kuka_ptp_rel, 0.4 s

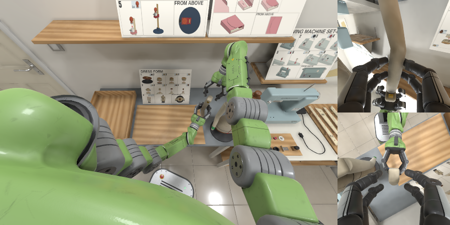R joints -14 59 17 26 128 148 49, 628 -24 1102, -23 7 -97, 6 100 6, 48, tips 18 -32 147, 18 32 147, -18 32 146, -18 -32 147. L joints -31 11 -5 59 -132 -49 71, 625 -16 977, 97 -14 19, 14 99 0, 23, tips 18 20 146, 18 -20 146, -18 -19 146, -18 23 146. Torso joints 832. Base. Camera 98 28 1664, 48 21 -85, 40 -92 0

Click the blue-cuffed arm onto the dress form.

R: PTP_REL {A1 0.20, A2 -3.24, A3 -0.91, A4 3.75, A5 2.33, A6 -1.57, A7 2.27}
R: GRIP(47.8)
L: GRIP(8.9)
L: SET_index({index_x 0.0, index_y -1.1, index_z 1.0})
L: SET_middle({middle_x 0.0, middle_y -0.5, middle_z 1.3})
L: SET_ring({ring_x 0.0, ring_y -0.7, ring_z -1.2})
